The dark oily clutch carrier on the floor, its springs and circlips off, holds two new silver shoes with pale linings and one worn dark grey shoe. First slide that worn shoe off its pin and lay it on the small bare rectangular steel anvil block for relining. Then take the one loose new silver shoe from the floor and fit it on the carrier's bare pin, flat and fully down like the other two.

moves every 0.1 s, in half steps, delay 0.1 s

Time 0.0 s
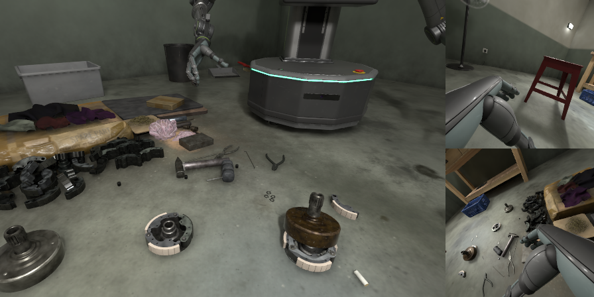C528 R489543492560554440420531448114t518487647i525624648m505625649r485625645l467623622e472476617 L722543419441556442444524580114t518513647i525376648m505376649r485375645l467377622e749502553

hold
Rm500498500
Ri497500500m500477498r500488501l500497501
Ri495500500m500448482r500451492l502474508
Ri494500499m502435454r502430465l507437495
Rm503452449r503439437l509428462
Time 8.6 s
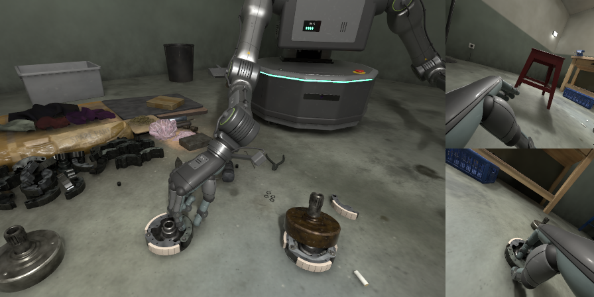C528 R484601350489598482417481447009t518537648i518575649m507552589r488548579l474546570e518540459 L704567420432546444453531583114t518513647i525376648m505376649r485375645l467377622e750543553

hold
hold
hold
hold
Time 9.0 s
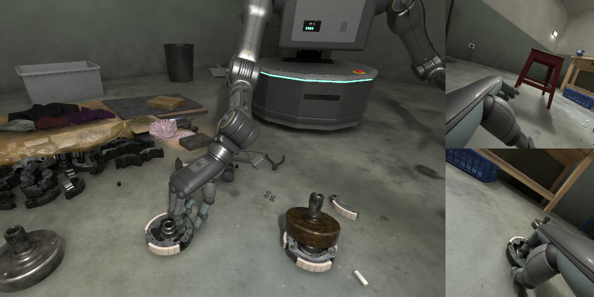C528 R484602350489598482417481447009t518537648i518575649m507552589r488548579l474546570e518539459 L704568420432546444453531583114t518513647i525376648m505376649r485375645l467377622e750543553

Rt500501500i500499500
Rt500504500i501495500
hold
Rt500504500i499500500
Rt500507498i501492497m500500499r500500499
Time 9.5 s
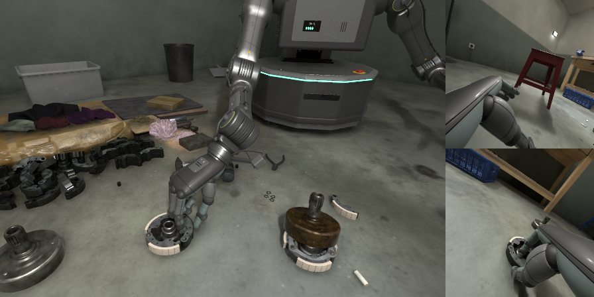C528 R484602350489598482417481447006t518539648i519573650m507552588r488548579l474546570e518539459 L704568420432546444453531583114t518513647i525376648m505376649r485375645l467377622e750543553

Rt502523492i504476491m500500496r500500497l501501498
Rt504534485i507464483r500500496l501501497
Rt503527489i505471487m500500496
Rt502525490i504473488m500500496r500500496l501501497
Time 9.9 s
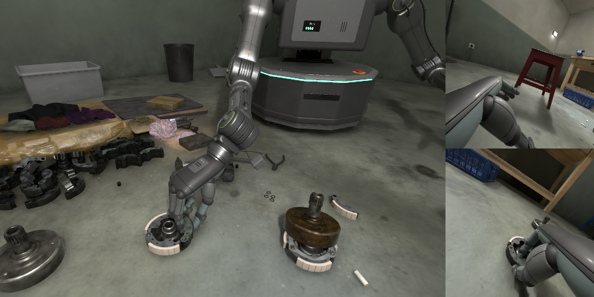C528 R483602350489598482417481448003t519541647i519571649m507552585r488548575l475547568e518539459 L704568420432546444453531583114t518513647i525376648m505376649r485375645l467377622e750543553

R502498501t502528488i505470486m500500496l501501497
Rt501532486i501465483m500500496r500500497
Rt503536483i494464480m500500496r500501497l500500497
Rt512537482i502462479r500501497l500500497
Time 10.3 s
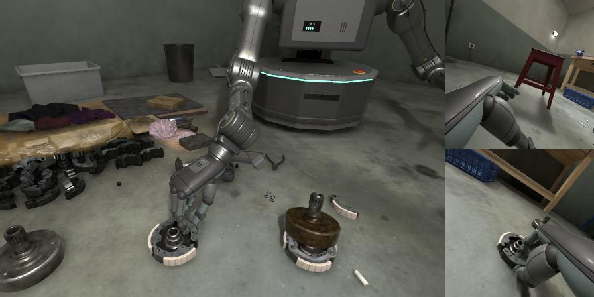C528 R484602350489598482417481447001t511542646i521569648m507552579r488548572l475548564e519539459 L704568420432546443453531582114t518513647i525376648m505376649r485375645l467377622e750543553

Rt516538481i506464480m500500497r500501497
R498498501m500500497r500501497l500501498
hold
Rt516538482i506464481m500501498r499501498l500501499
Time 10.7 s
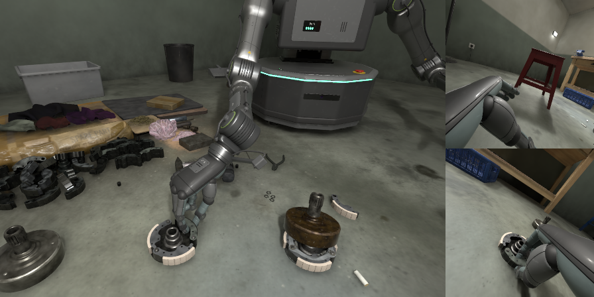C528 R484602350489598482417481447001t511542646i520569648m508552576r489549568l474549561e518540459 L704568420432546444453531583114t518513647i525376648m505376649r485375645l467377622e750543553

R498498501
R498494501t517539481r499502499l500501499
R498484501
R498476501
R496468499
